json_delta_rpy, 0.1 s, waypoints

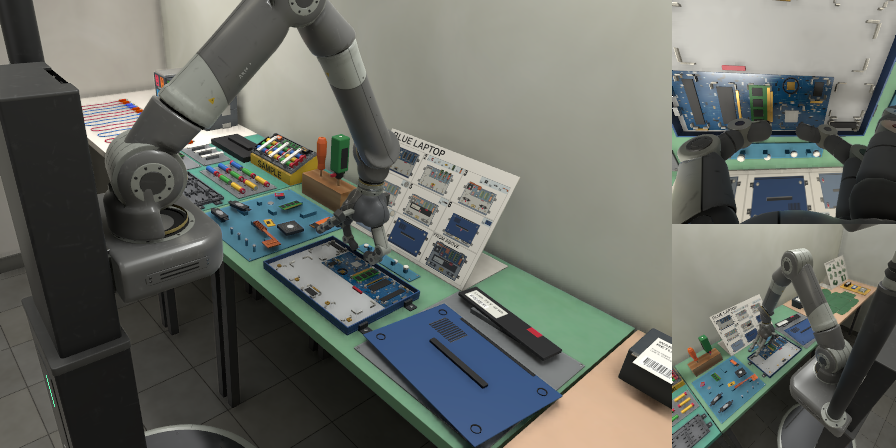R 547 -31 51, -1 7 -100, -3 100 7, 29, tips 0 -27 158, 30 125 157, 0 25 160, -30 125 157. Base. Camera -224 -868 737, 56 68 -47, 79 -61 5

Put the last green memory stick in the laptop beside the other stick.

{"arm": {"position": {"x": 15.9, "y": 101.7, "z": 0.0}, "rotation": {"roll": -0.1, "pitch": 0.0, "yaw": 0.1}, "grip": 0.20, "thumb": {"thumb_x": 0.0, "thumb_y": -1.2, "thumb_z": -0.3}, "index": {"index_x": 0.0, "index_y": 0.2, "index_z": 0.7}, "middle": {"middle_x": 0.0, "middle_y": 1.1, "middle_z": -0.1}, "ring": {"ring_x": 0.0, "ring_y": 0.2, "ring_z": 0.7}}}
